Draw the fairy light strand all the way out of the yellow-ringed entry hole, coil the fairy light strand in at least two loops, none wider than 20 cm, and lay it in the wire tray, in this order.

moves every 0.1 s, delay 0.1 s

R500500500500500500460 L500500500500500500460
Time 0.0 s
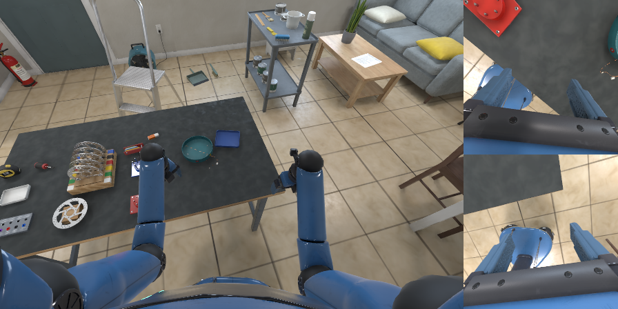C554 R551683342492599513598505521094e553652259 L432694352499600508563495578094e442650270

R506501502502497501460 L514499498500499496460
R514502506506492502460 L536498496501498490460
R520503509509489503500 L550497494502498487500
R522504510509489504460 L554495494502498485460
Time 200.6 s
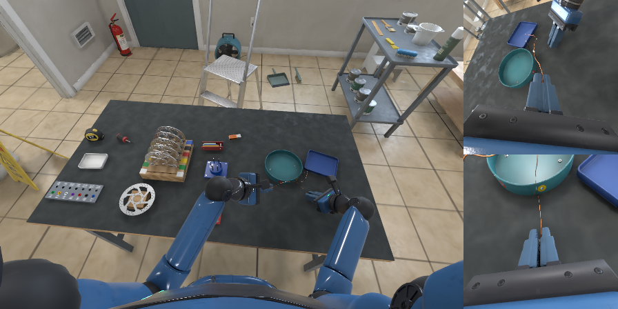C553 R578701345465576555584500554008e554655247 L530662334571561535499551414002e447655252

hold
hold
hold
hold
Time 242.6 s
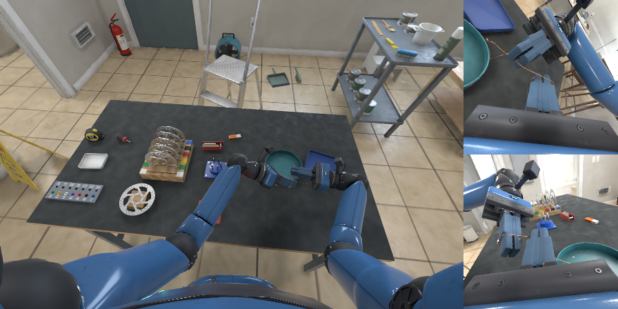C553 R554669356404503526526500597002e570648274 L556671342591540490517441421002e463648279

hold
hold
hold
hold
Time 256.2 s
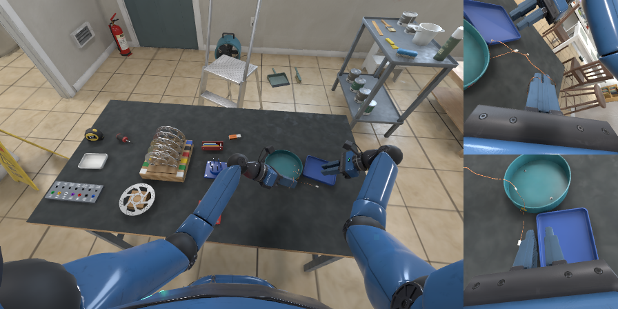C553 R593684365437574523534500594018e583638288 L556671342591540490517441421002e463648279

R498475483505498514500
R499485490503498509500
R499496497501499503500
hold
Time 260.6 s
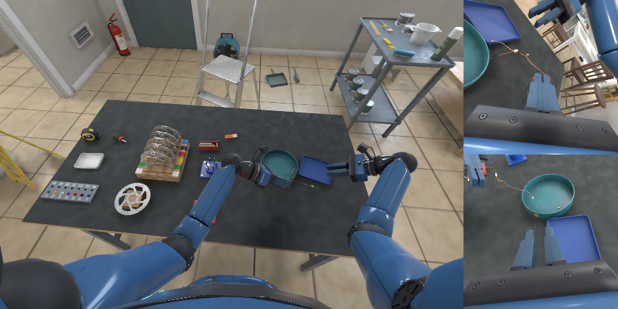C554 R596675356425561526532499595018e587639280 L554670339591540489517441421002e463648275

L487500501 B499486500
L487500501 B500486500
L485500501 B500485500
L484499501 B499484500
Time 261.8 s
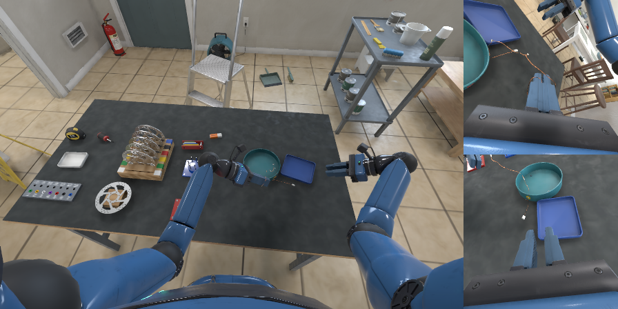C554 R595677357425561525532499595018e587640280 L533672341591540490517441421002e455652271

L487500501 B499487500
L488499501 B500488500
L489499500 B500489500
L491500501 B499491500
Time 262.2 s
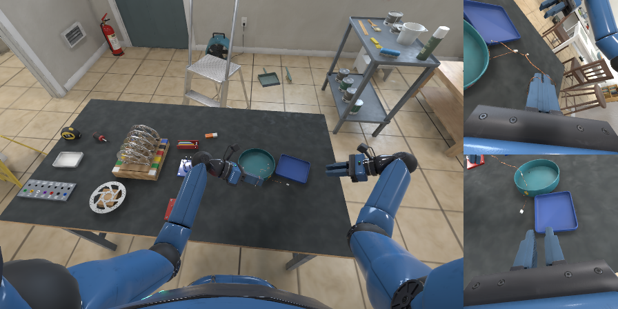C554 R598677360425561526533499595018e589640284 L530672345591540489517441421002e456652274

L492500501 B499492500
L493500500 B500493500
L495500500 B500495500
L497500500 B500497500
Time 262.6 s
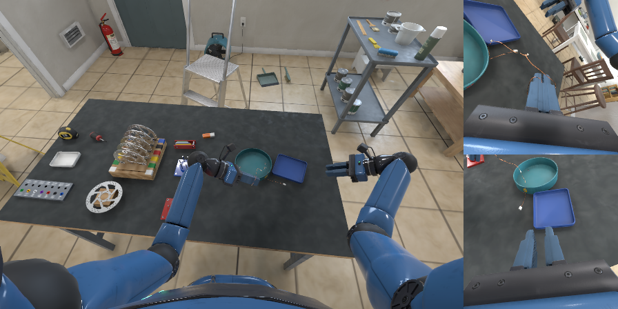C553 R595675358425561526532499595018e587638282 L524670343591540489517441421002e452650272

L498500500 B500498500
hold
hold
hold
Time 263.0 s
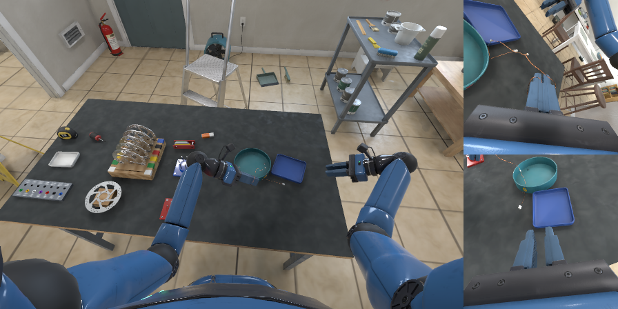C554 R596680357425561525532500595018e589643281 L525675342591540490517441421002e454655270

hold
hold
hold
hold
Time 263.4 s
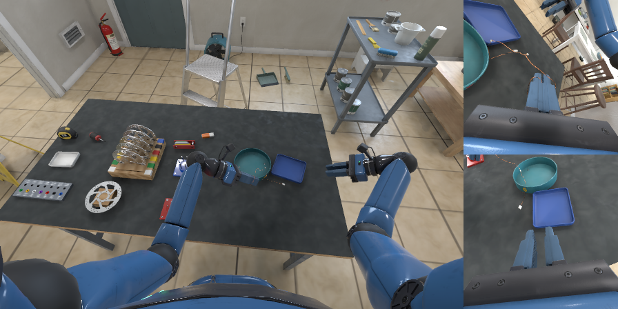C554 R596680357425561525532500595018e589643281 L525675342591540490517441421002e454655270

hold
hold
hold
hold
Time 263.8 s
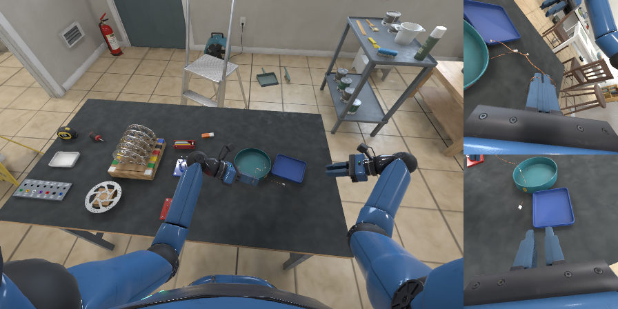C554 R596680357425561525532500595018e589643281 L525675342591540490517441421002e454655270

hold
hold
hold
hold
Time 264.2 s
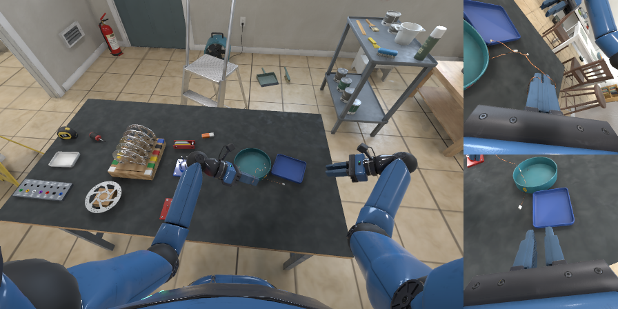C554 R596680357425561525532500595018e589643281 L525675342591540490517441421002e454655270

hold
hold
hold
hold
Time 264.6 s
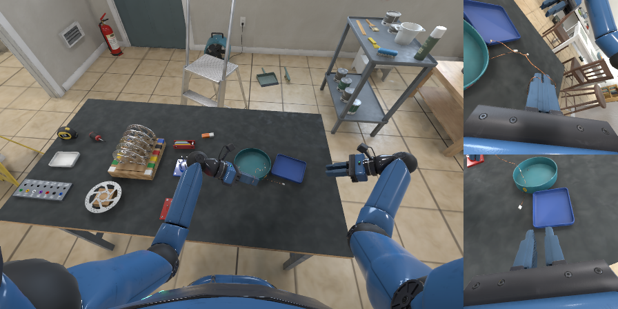C554 R596680357425561525532500595018e589643281 L525675342591540490517441421002e454655270

hold
hold
hold
hold
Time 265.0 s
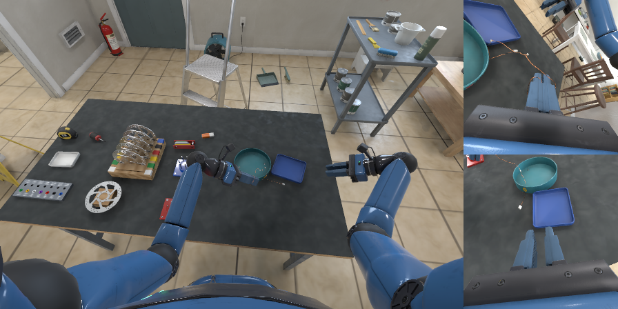C554 R596680357425561525532500595018e589643281 L525675342591540490517441421002e454655270

hold
hold
hold
hold
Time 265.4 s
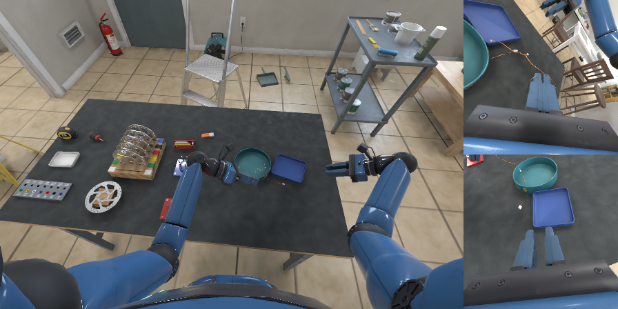C554 R596680357425561525532500595018e589643281 L525675342591540490517441421002e454655270

hold
hold
hold
hold
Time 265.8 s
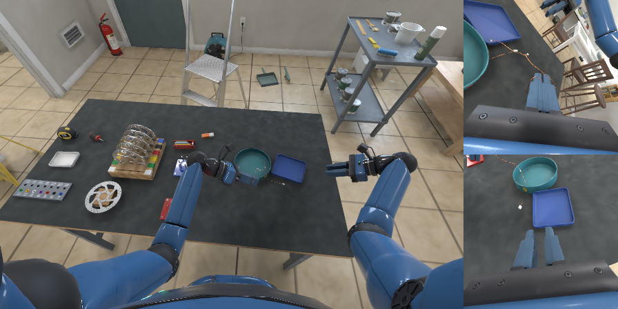C554 R596680357425561525532500595018e589643281 L525675342591540490517441421002e454655270

hold
hold
hold
hold
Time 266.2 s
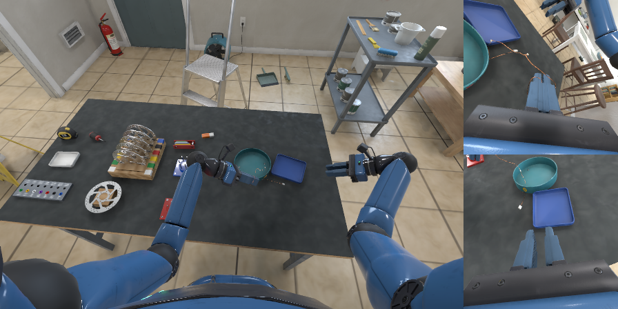C554 R596680357425561525532500595018e589643281 L525675342591540490517441421002e454655270

hold
hold
hold
hold
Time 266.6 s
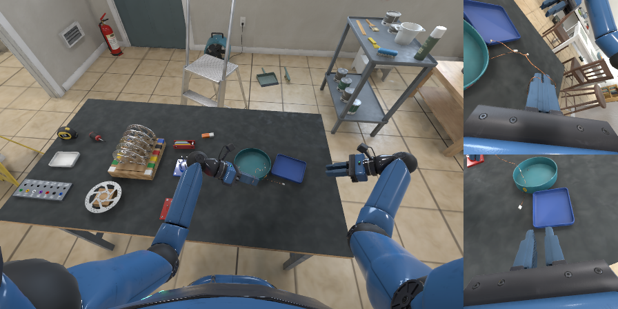C554 R596680357425561525532500595018e589643281 L525675342591540490517441421002e454655270

hold
hold
hold
hold
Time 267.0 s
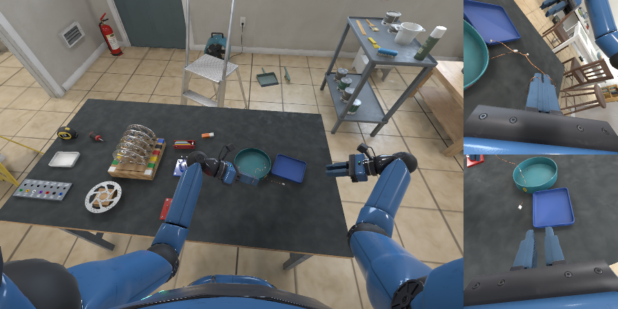C554 R596680357425561525532500595018e589643281 L525675342591540490517441421002e454655270

hold
hold
hold
hold
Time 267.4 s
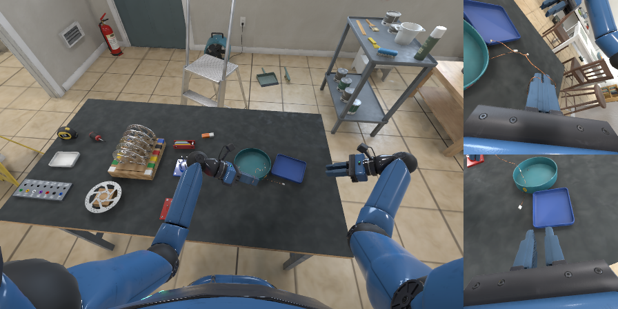C554 R596680357425561525532500595018e589643281 L525675342591540490517441421002e454655270

hold
hold
hold
hold
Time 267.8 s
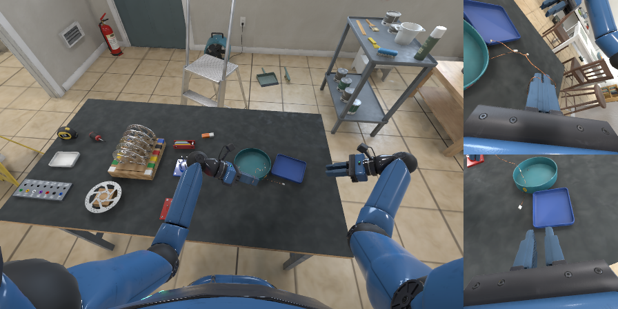C554 R596680357425561525532500595018e589643281 L525675342591540490517441421002e454655270

hold
hold
hold
hold
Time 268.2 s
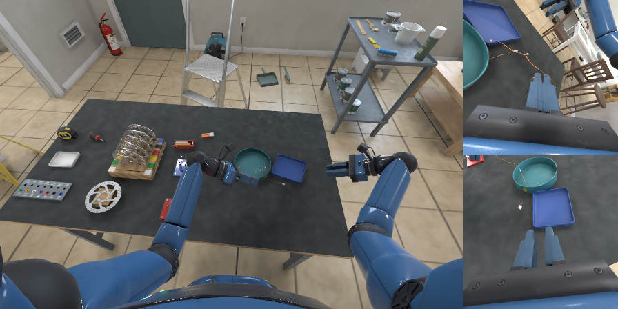C554 R596680357425561525532500595018e589643281 L525675342591540490517441421002e454655270

hold
R494500491502502506500 L512493502501499501500
R489500482505503512500 L524486505502498502500
R488500479506504514500 L529483506503497503500
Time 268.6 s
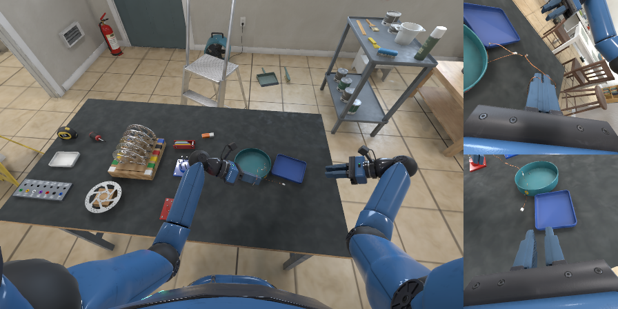C554 R594680354422556528534500594018e589644279 L529673342591541491519442421002e455655270

R488499479505504514500 L529485508503497503500
R488499479505504515500 L529487509503498503500
R489500481505503514500 L529488510502498503500
R493500489503502508500 L529491511502497502500
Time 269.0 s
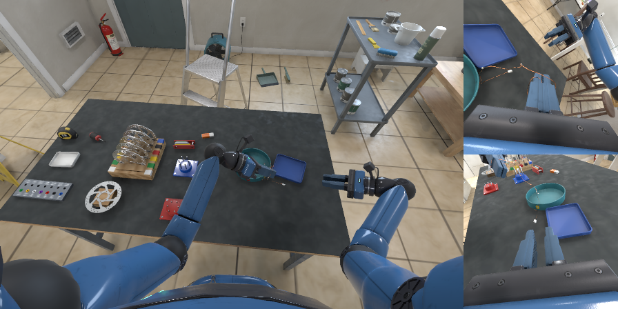C554 R589680346414536537539500592018e584650269 L542667347589546496524446419002e460653275

L529493513502497502500
L529494513503498502500
L529495514503498503500
L527497514502497503500
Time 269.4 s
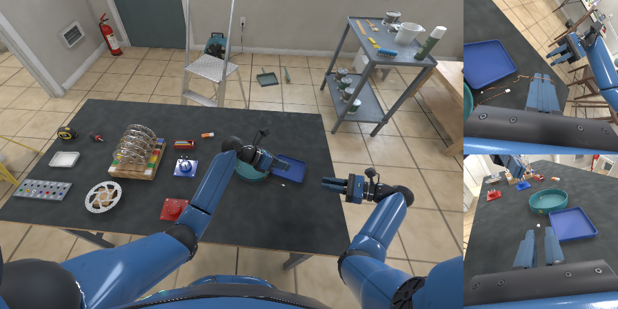C554 R588680344413531538541500591018e582652266 L553664351587549500528450418002e467649281

L525499513502498502500
L521500512502498501500
L518500511502498502500
L516500509
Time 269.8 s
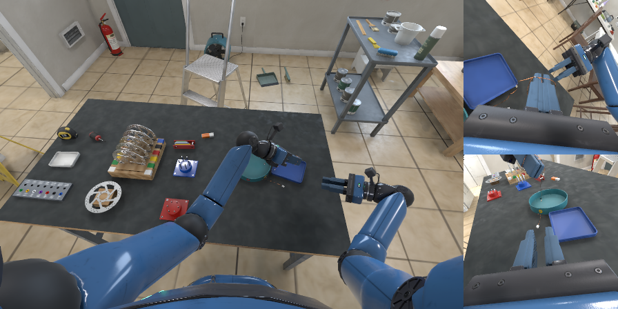C554 R588680344413531538540500591018e582652266 L565664358585552505533453418002e474644287

L514500508501499501500
L508501505
hold
hold
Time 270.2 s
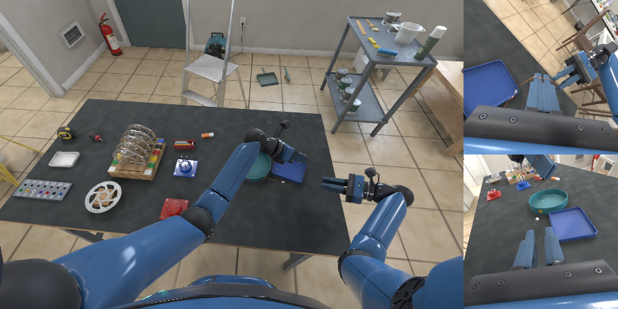C554 R588680344413531538540500591018e582652266 L570664361585553506534455418002e478641290

L499499499
hold
hold
hold
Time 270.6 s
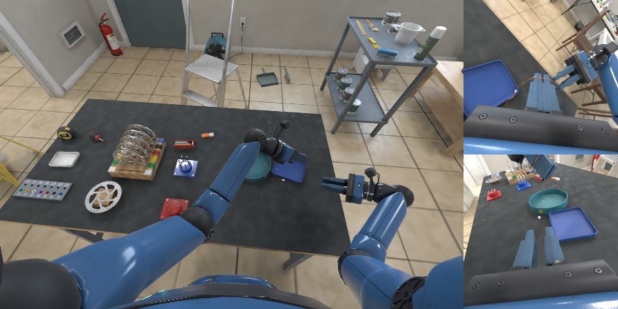C554 R588680344413531538540500591018e582652266 L570664361585553506534455418002e478641290

R499501500
hold
hold
R500499499
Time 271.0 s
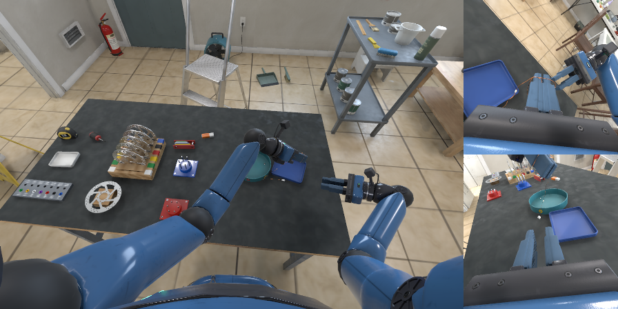C554 R588680344413531538540500591018e582652266 L570664361585553506534455418002e478641290

hold
hold
hold
hold
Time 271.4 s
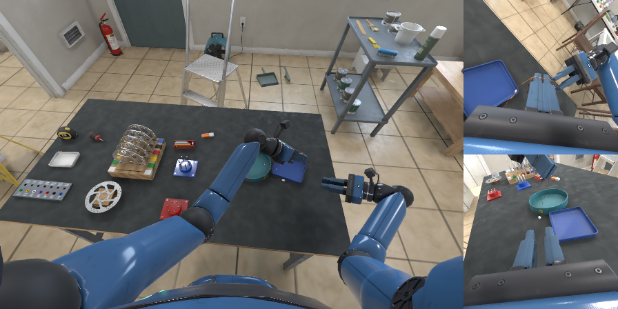C554 R588680344413531538540500591018e582652266 L570664361585553506534455418002e478641290

hold
hold
hold
hold
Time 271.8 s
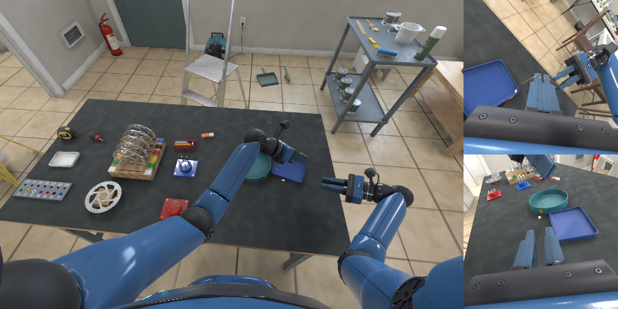C554 R588680344413531538540500591018e582652266 L570664361585553506534455418002e478641290

hold
hold
hold
hold
